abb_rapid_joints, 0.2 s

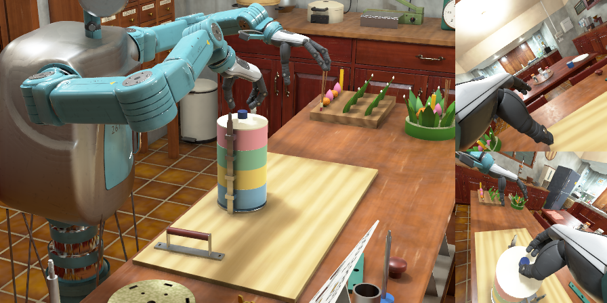R joints 111 33 -79 118 80 -66 69, 450 9 274, -13 31 -94, 89 46 3, 30, tips 15 24 124, 21 69 125, 4 70 125. L joints 96 73 -71 116 68 -45 42, 576 264 284, 37 -30 -88, -88 19 -44, 96, tips 15 10 123, 21 -104 125, 4 -104 125. Torso joints 240. Base. Camera 726 -1499 749, -19 91 -36, 98 20 0
T_ROB_R: MoveAbsJ [111.1,33.4,-78.9,118.4,79.7,-66.1,69.2], vmax, fine, tool0;
T_ROB_R: g_MoveTo 30.2;
T_ROB_R: Set_thumb [15.0,24.1,124.5];
T_ROB_R: Set_index [20.7,69.0,125.3];
T_ROB_R: Set_middle [3.7,69.6,124.9];
T_ROB_L: MoveAbsJ [96.3,73.0,-71.2,116.3,68.3,-44.6,41.7], vmax, fine, tool0;
T_ROB_L: g_MoveTo 96.0;
T_ROB_L: Set_thumb [15.4,10.3,123.3];
T_ROB_L: Set_index [21.2,-103.7,124.6];
T_ROB_L: Set_middle [4.4,-104.5,124.9];
Set_torso [240.1];
Set_base [0.0,0.0,0.0];

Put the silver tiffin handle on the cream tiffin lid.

T_ROB_R: MoveAbsJ [111.6,39.3,-74.6,117.5,89.5,-66.8,56.9], vmax, fine, tool0;
T_ROB_R: g_MoveTo 37.6;
T_ROB_R: Set_thumb [15.0,20.5,124.5];
T_ROB_R: Set_index [20.7,73.2,125.2];
T_ROB_R: Set_middle [3.7,73.7,124.9];
T_ROB_L: MoveAbsJ [96.3,72.9,-71.2,116.3,68.2,-44.7,41.8], vmax, fine, tool0;
T_ROB_L: Set_thumb [15.4,11.1,123.0];
T_ROB_L: Set_index [21.3,-103.7,124.6];
T_ROB_L: Set_middle [4.3,-104.1,124.7];
Set_base [-0.2,0.0,0.0];
